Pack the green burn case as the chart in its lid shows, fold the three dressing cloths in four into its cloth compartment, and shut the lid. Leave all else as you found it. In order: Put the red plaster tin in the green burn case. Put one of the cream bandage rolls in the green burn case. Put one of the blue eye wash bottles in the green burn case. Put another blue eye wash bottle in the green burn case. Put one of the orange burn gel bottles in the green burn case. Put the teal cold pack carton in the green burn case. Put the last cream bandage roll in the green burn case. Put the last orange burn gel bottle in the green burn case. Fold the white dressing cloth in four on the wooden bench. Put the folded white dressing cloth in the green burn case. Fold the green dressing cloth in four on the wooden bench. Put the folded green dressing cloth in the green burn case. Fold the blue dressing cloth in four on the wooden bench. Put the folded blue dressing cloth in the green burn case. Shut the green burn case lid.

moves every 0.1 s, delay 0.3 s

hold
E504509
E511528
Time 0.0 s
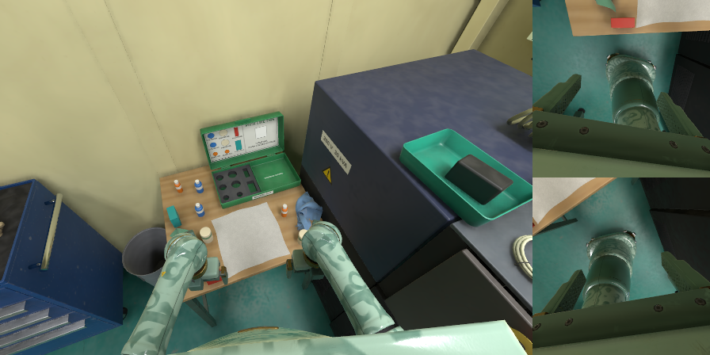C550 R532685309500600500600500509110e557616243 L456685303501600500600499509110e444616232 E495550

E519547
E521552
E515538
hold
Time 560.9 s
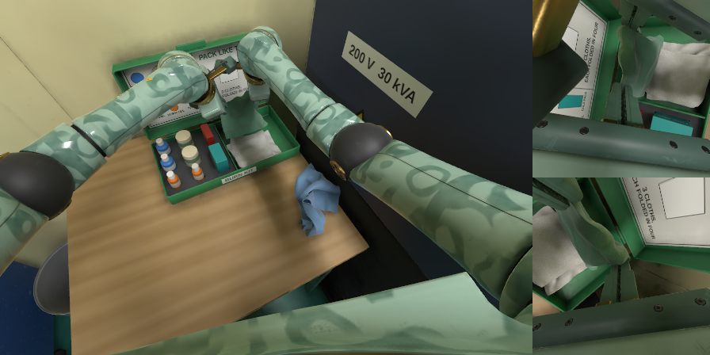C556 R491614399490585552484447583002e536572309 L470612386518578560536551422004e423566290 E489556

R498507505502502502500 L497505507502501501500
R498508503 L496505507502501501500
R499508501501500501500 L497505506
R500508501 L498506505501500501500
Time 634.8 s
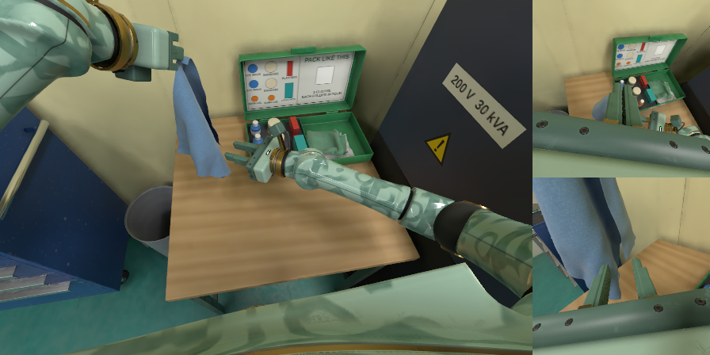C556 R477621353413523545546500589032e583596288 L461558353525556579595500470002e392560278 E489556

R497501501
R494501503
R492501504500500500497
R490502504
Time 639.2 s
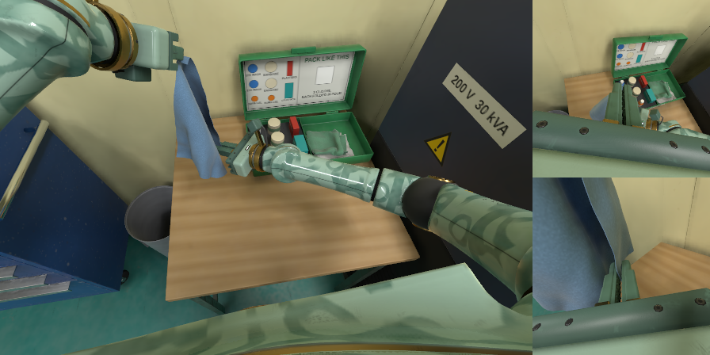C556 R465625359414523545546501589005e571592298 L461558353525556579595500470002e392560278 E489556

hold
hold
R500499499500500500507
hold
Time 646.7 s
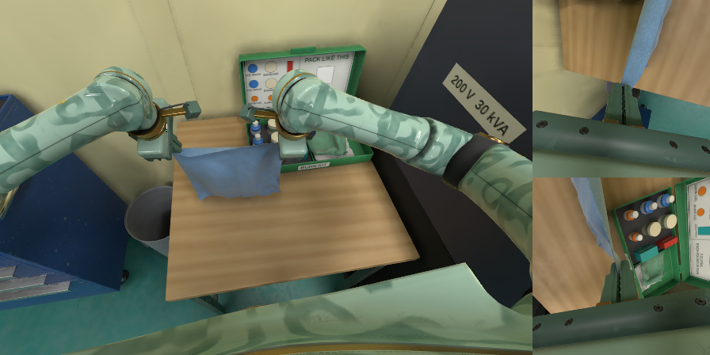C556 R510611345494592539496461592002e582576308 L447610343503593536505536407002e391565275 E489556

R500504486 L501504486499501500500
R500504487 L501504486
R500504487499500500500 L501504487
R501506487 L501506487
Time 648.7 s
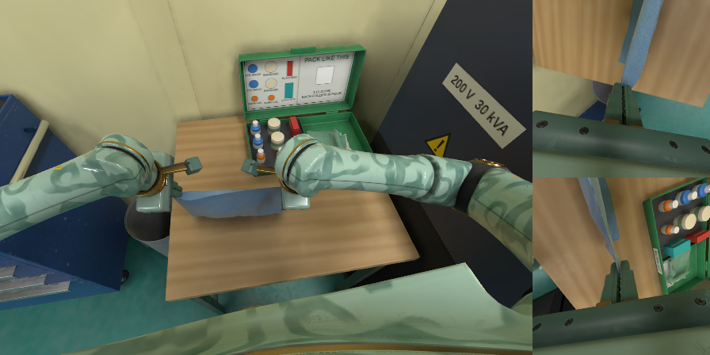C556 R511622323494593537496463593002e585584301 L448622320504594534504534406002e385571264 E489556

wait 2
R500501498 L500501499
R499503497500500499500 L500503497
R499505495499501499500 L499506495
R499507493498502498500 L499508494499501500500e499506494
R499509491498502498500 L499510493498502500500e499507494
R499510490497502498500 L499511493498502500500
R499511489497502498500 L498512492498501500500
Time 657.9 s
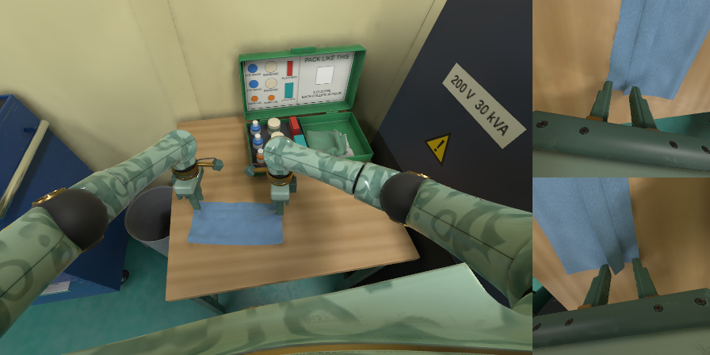C556 R511668333504598482504518598032e562591300 L448666336504598480496480402026e429580284 E489556

R502500498508500500503 L499495499502500499500
R501500498508500501500 L499495499502500499500
R501500498508501501500 L500495499502500499503
R501500498507501500500 L500496499502500499500
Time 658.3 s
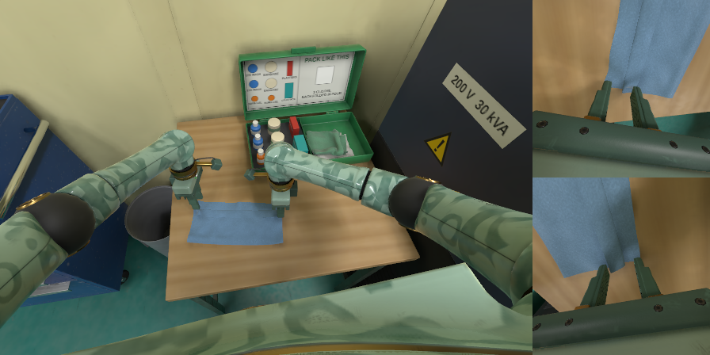C556 R511668332504600491504508600037e566593298 L448664336505598482496483402029e424581283 E489556

R501500499507500500500 L499495499502499499500
R501501500507500501500 L498495498502499499500
R500502500507500501500 L498495497503500499500
R499502500507500501500 L498495497503500499500
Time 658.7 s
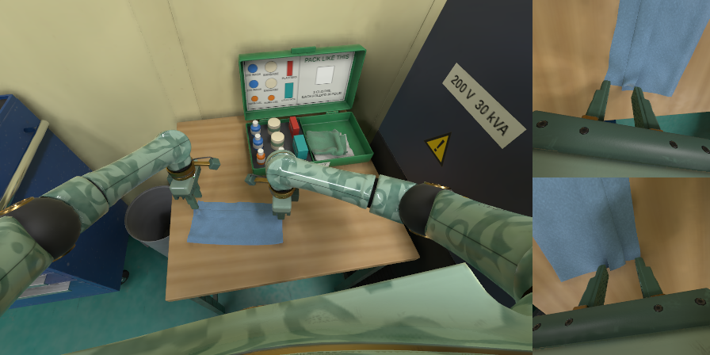C556 R512668332504600503505497600040e570594296 L448662336506599485495486401032e419581281 E489556

R500501501507499501500 L498495497503500499500
R500501502506499502500 L497495497503500499500
R500501502505500502500 L498495497503500499503
R499501503504500501500 L498496497503500499500
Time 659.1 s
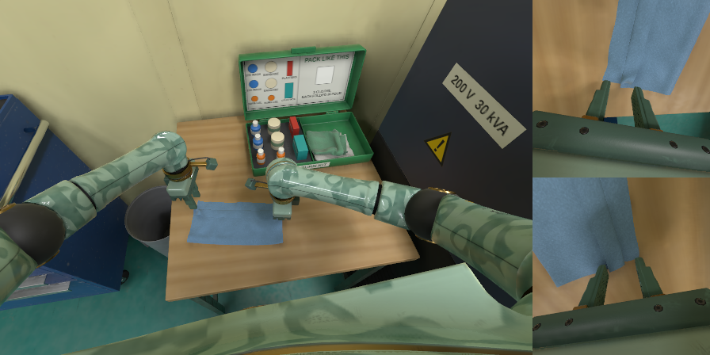C556 R512669332503599513504487599040e572595294 L447660335508599489496490401032e414581279 E489556

R499500505503500500500 L498497497503500499500
R499500506502500500500 L498497497503500499500
R499499507502500501500 L498497497503500499500
R498499507 L498497497502500499500
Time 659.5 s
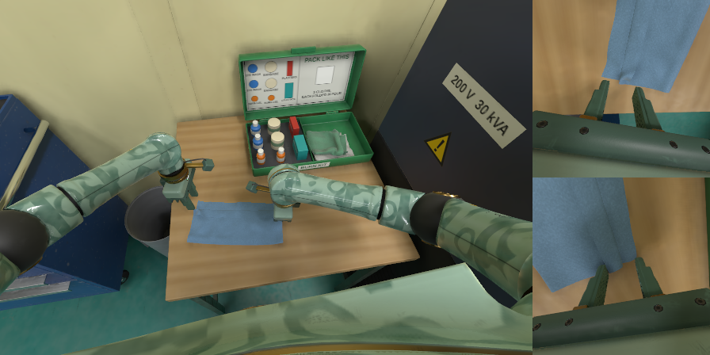C556 R512669333500598520504480598040e574596293 L446659334509599494496494400035e409581276 E489556

R499499507 L498497497502500499503
R498500506501500501500 L498497498503500499500
R499500506 L498497497503500499500
R498500506 L498498497503500499500
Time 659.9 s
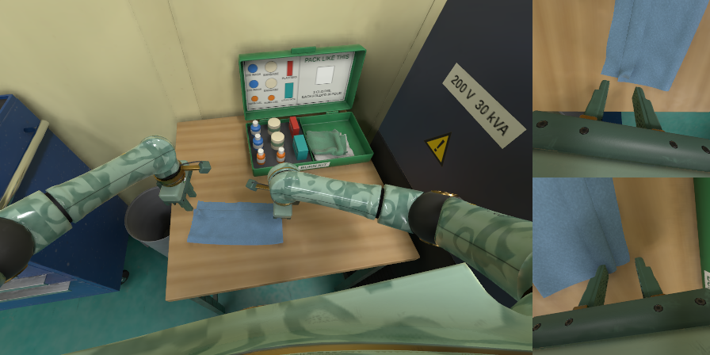C556 R511669336500597523504477597040e573596293 L445658333510599498496498400035e405581274 E489556

R497499505501500500500 L498498497503500499500
R494499504501500501500 L498498497502500499500
R492499502 L498498497502500498500
R491499502500499502500 L499499497502500498500
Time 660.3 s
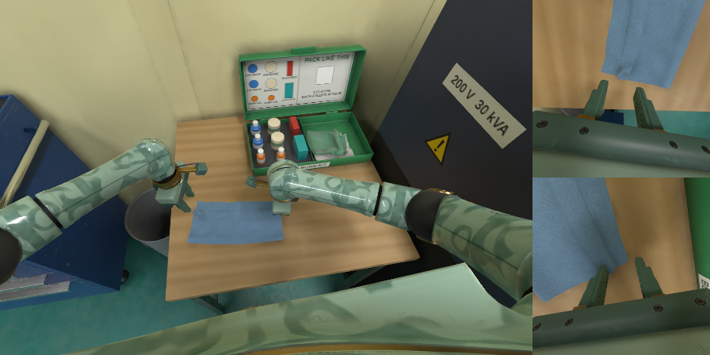C556 R510669338499597523504477597040e572595294 L444657332512599502496502400038e401582271 E489556

R491500501 L499500497502500499500
R491500501500500502500 L499500497502501499500
R490499500501500502500 L499499497502501499500
R490499500 L498499497502500499500
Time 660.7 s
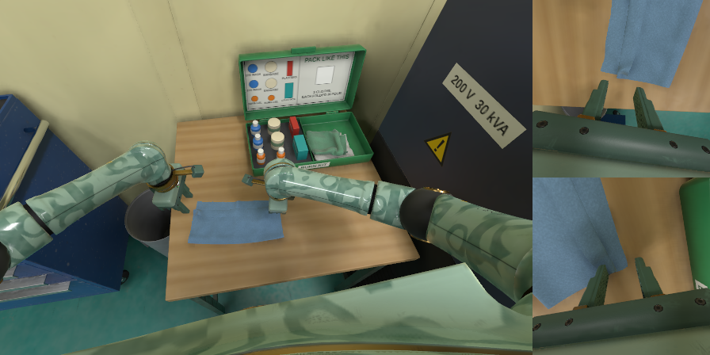C556 R507669340497597524504476597040e570595295 L443656330514599505496506400038e398582269 E489556

R490500500500499501500 L498500497502500499500
R490500500500499502500 L499500497502500499500
R489499500 L499499497502500499500
R490499500500500502500 L498499497502500499500
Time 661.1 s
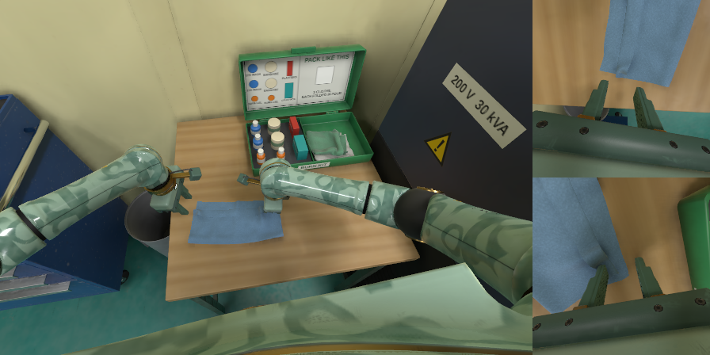C556 R503669340495597525504475597040e567596295 L443656329515599508496509400038e396582266 E489556

R490499500500500502500 L499499497502500499500
R491499500 L499499498502500499500
R492500500500499501500 L499499498502500499500
R495500500
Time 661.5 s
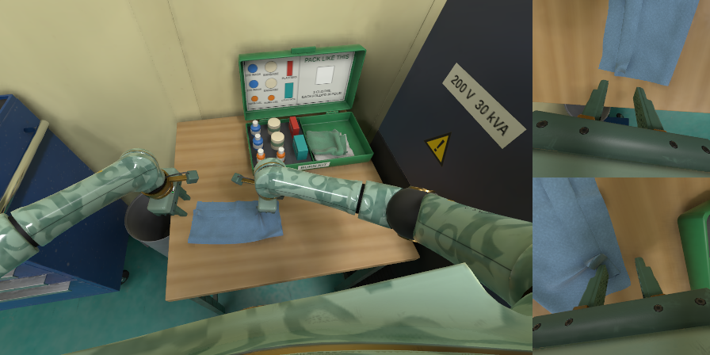C556 R499669340493597525504476597040e564596295 L442656328516598511496512401038e394582264 E489556

R497500500500500501500 L500500499
R498499500
hold
hold
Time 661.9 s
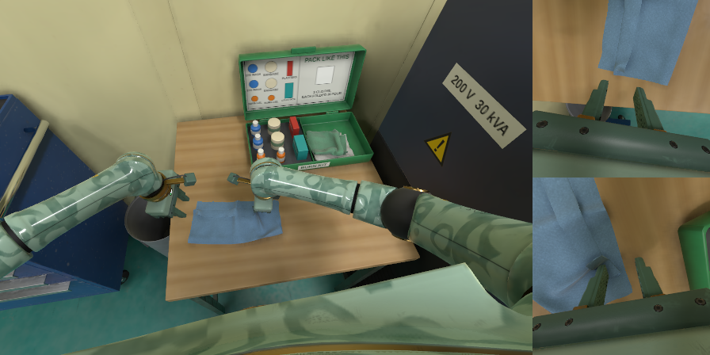C556 R496669340491597524504476597040e562596295 L442656327518598513496514401038e393582262 E489556

hold
R501500500
R503500499
R505500499500500499500
R507499499
R509500499500501499500
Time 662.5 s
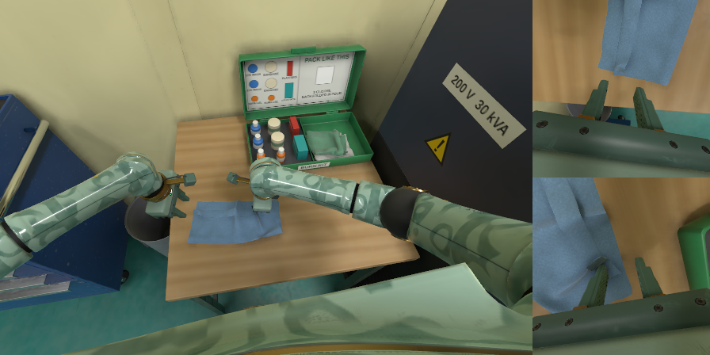C556 R495669341490596524504476597040e562596295 L442656327518598513496514401038e393583262 E489556

R510500498500501498500
R510500498
R510499498500500498500
R510500499
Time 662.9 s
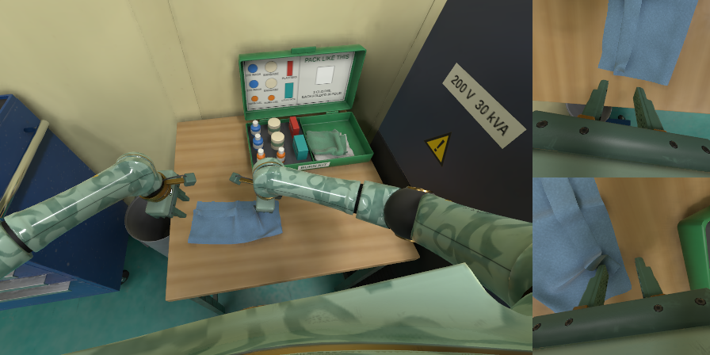C556 R498669340492597524504476597040e564596295 L442656328518598513496514401038e393582262 E489556

R510500499500500498500
R510500498
R510499498500501498500
R510499498
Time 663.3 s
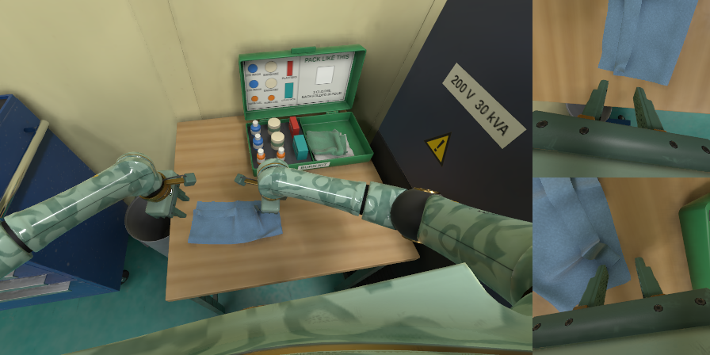C556 R502669340494597525504476597040e567596294 L442656328518598513496514401038e393582262 E489556

R510500498500501498500
R510500498
R508500498
R506500497500500499500
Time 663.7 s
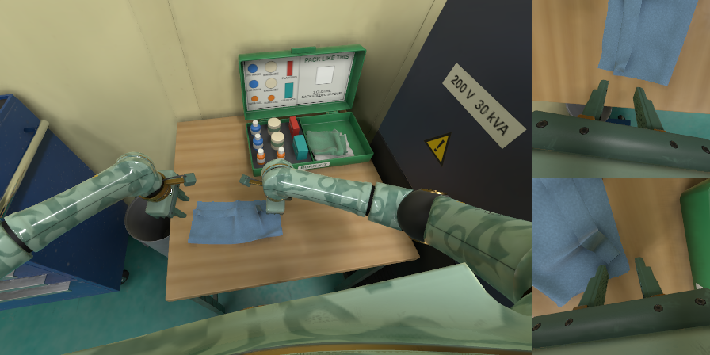C556 R506669339496597525504476597040e569596294 L442656327518598513496514401038e393582262 E489556

R505500496
R504500496500500499500
R503500496
R502499495500500499500
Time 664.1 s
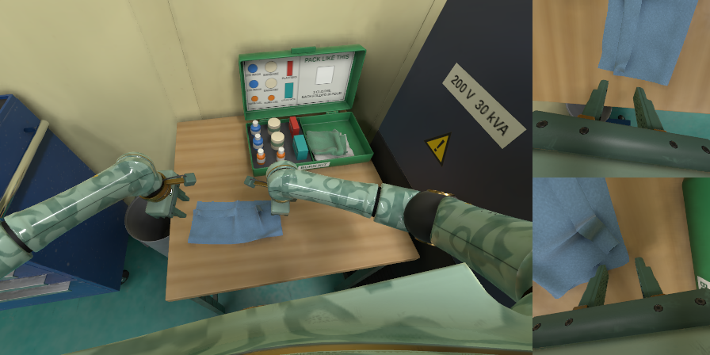C556 R510669338498597525504475597040e572596293 L442656327518598513496514401038e393583262 E489556

R502499495
R502499496
R502498496499500499500
R501496496
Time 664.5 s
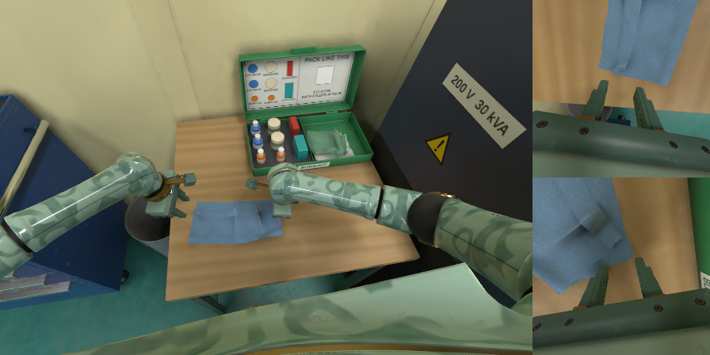C556 R511669336500597525504475597040e573596293 L442656327518598513496514401038e393583262 E489556

R500494498499499500500
R500493498499498500500
R500491498498498500500
R500491498498498500500
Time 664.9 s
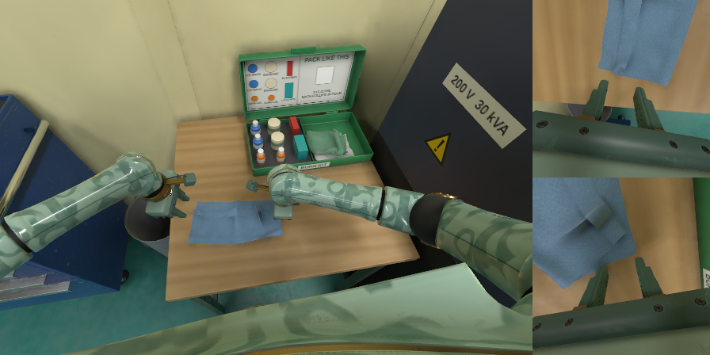C556 R512669335501597524504476597040e574596292 L442656327518598513496514401038e393583262 E489556

R500492498498497500500
R500492496498495500500
R499492495498493500500
R498492494498492500500
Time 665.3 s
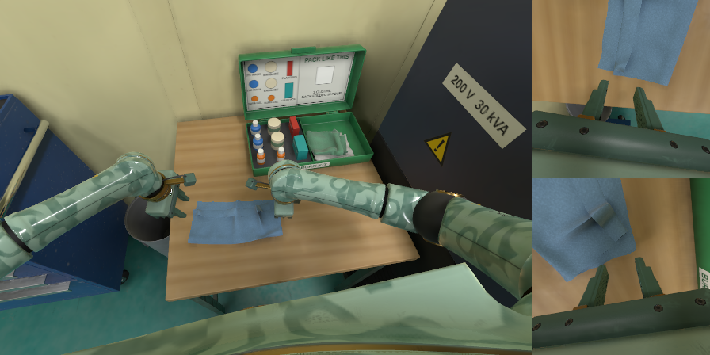C556 R511665334500598521501479598040e575595293 L442656328518598513496514401038e393582262 E489556

R498492493498491499500
R499492493498490499500
R498492493497490500500
R499493493497491500500
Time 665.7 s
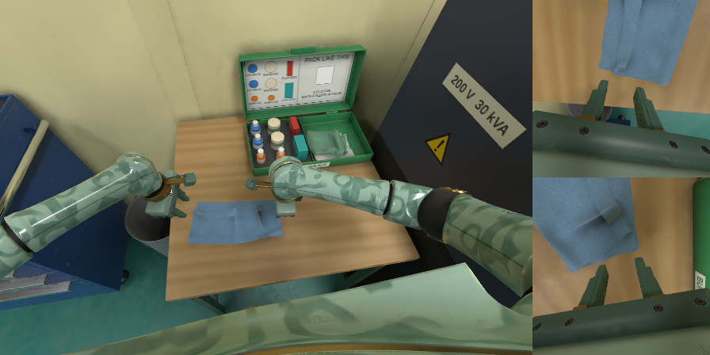C556 R511662332498598519492481598040e577594294 L442656327518598513496514401038e393583262 E489556

R499494494498493499500
R499496496499495499500
R499497497499497500500
hold
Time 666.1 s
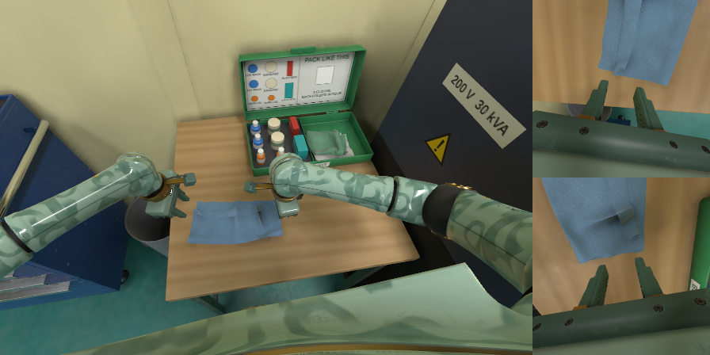C556 R510659329496599515479485596040e578592295 L442656327518598513496514401038e393582262 E489556

R500499499
hold
hold
R499501497500500500497 L501500497
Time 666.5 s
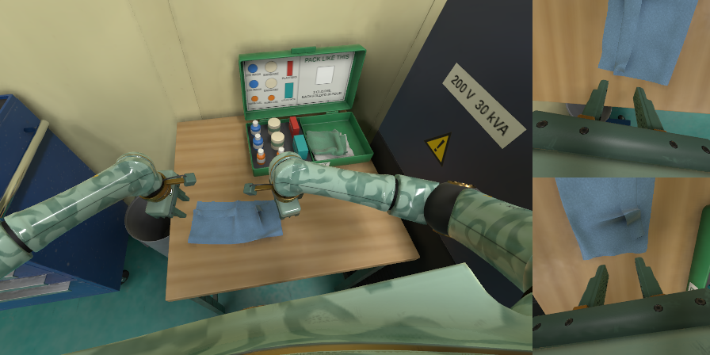C556 R510658328496599513474486595040e579592295 L442656327518598513496514401038e393583262 E489556

R499501494499501500500 L501501493500500501497
R499502490499503500500 L502503488499499502500
R498504486498505499497 L504505484498499504500
R498506483498506499500 L505506480498499505500
R497506482498506500500 L506507477498499505500
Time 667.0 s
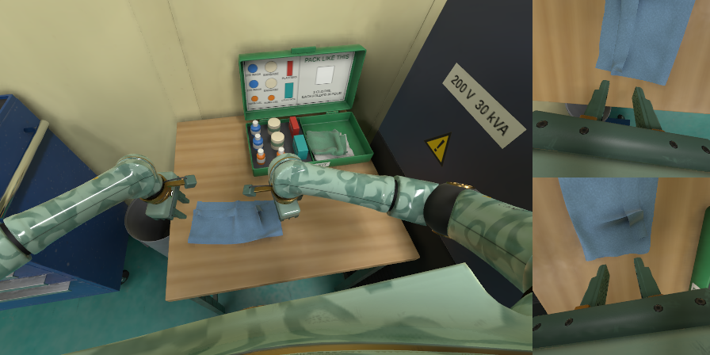C556 R510658327496599513475487596037e578592295 L442656326517598513496514401035e392583262 E489556

R498507482498505500500 L505508477497499504500
R498509484497504500500 L505509480497499504500
R499510488497504499500 L504511483498499504500
R499511490498503499500 L504512486498499503500
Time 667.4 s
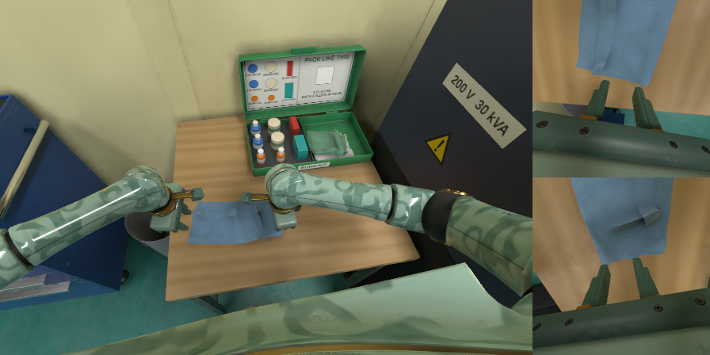C556 R509661320498599510483490598034e578594293 L444659317510599511497511401035e392584260 E489556

R499510492499502500500 L503511489498500502500
R500509493499501500500 L502509491498500502500
R501507495 L502507493
R500504497499500500500 L501505496
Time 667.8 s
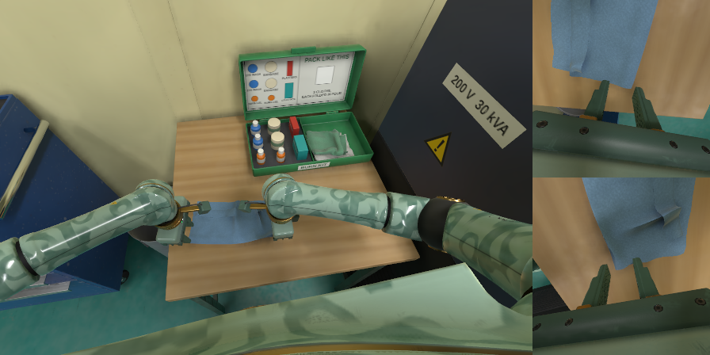C556 R508665315499600507487493599034e576597291 L446664311505600507498507400035e393586258 E489556

L500502498
L500500499
hold
hold
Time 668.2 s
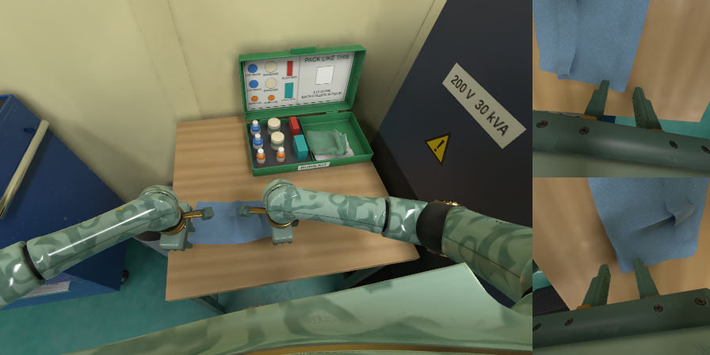C556 R508668313499600505488495599034e576598289 L446666308504600506498506400035e395588258 E489556

R501502500500501500500 L500501500
R501504500 L500504500499500501500
R501506500 L500506500
R502507500 L501506500
R501507500 L501506499
R501506500 L500506499
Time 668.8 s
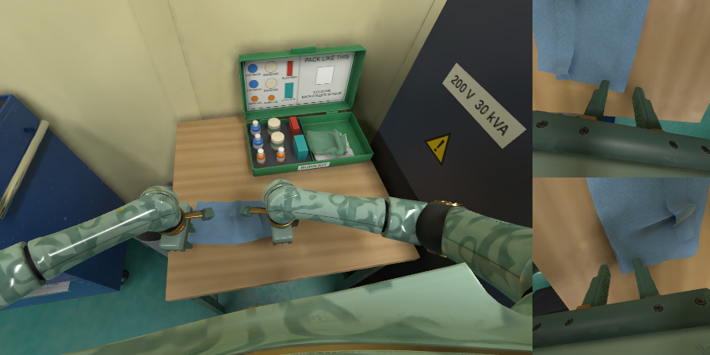C556 R508668313499600505489495599034e576598289 L446667308504600505497505400035e395588258 E489556

R500505500 L500505500
R500504500 L501504500
L500503499
R500503500
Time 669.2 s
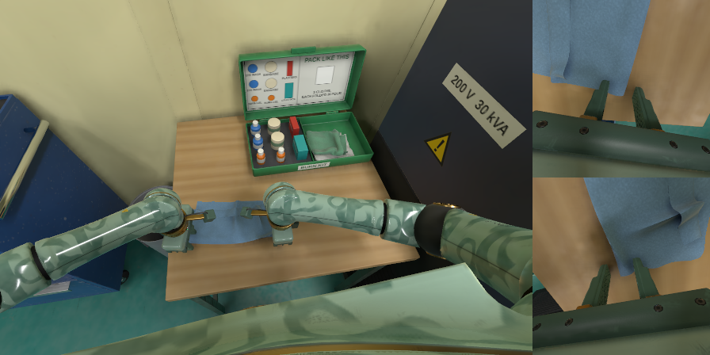C556 R509671313499600505489495599034e575598289 L446670308503600505498505400035e396589258 E489556

hold
hold
hold
hold
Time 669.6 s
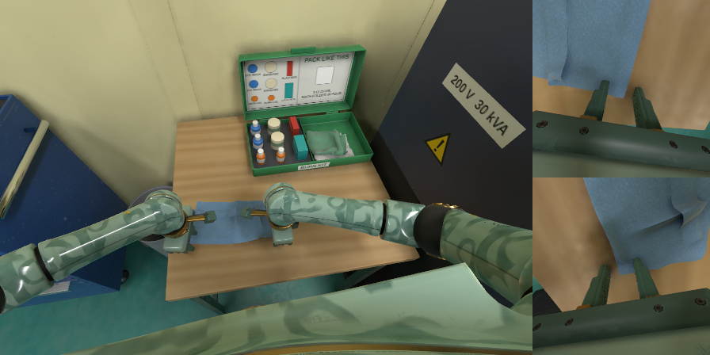C556 R509672313499600505489495599034e575599289 L447671308503600505497505400035e397590258 E489556

L500501501
L499501501
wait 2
R500503501500500500495 L499501501500500500494
R500503501500500500490 L499501502500500500489
hold
R500503502501500500495 L500501503500500500494
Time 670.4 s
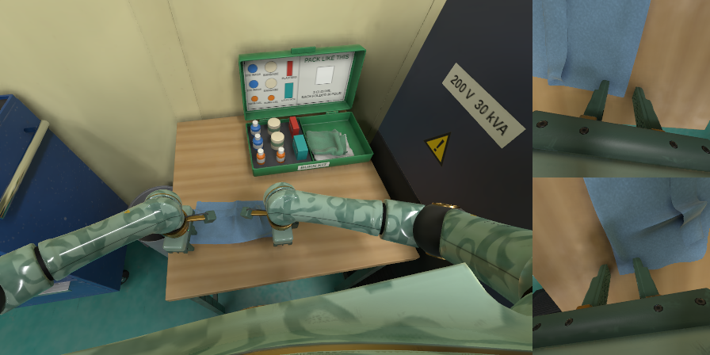C556 R509672313499600505489495599032e575599289 L446671308503600505498505400035e397590258 E489556

hold
R500503502500500499494 L501502502500500500495
L501502502
R500503502 L500502502500500500497
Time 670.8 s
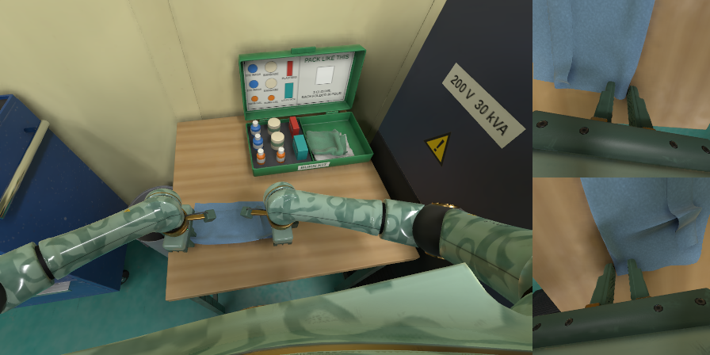C556 R509672314499600505489495599019e575599289 L446671309503600505498505400019e397590259 E489556

hold
hold
hold
R501502501500500500497 L500501500500500500497
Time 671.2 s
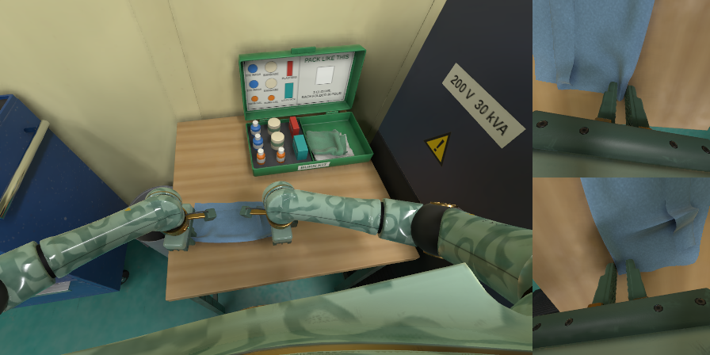C556 R508672315500600505489495599015e574598289 L446671310503600505498505400013e397590259 E489556

hold
R501501501500500500497 L500501500500500500497
hold
R500502500500500500497 L500501500500500501497
hold
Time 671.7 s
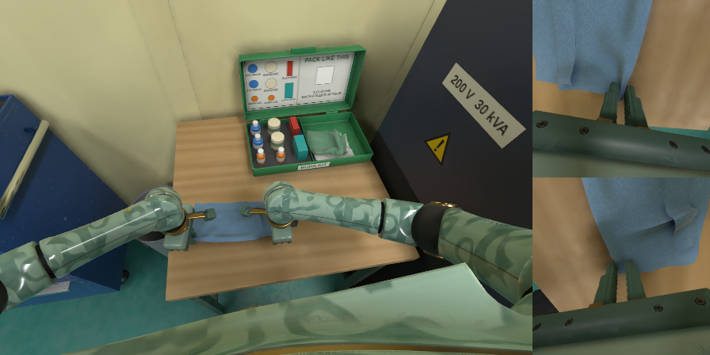C556 R509672315500600505489495599012e574598289 L447671310504600505498505400006e397590259 E489556

R500502499499500500497
hold
R501502500500500500497
hold
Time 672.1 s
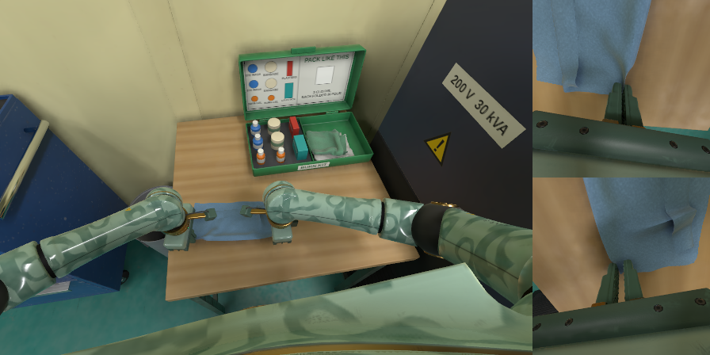C556 R508672315499600506489494599007e574598289 L446671310503600505498505400003e397590259 E489556

hold
hold
R500500500 L500499500
R500497500500501499507 L500497501500499500500
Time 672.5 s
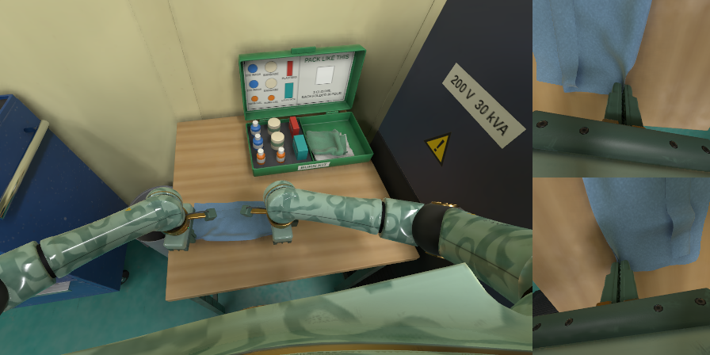C556 R509672315499600505489494599002e575598289 L447671310503600505498505400003e398590259 E489556

R500493501 L500492502500498500500
R500488501500501500500 L500488503500497500500
R500485502500502500500 L500485504500497500500
R499483503500502500500 L500483505500496500500e495491506
R499482504500502500500 L500482505500496500500
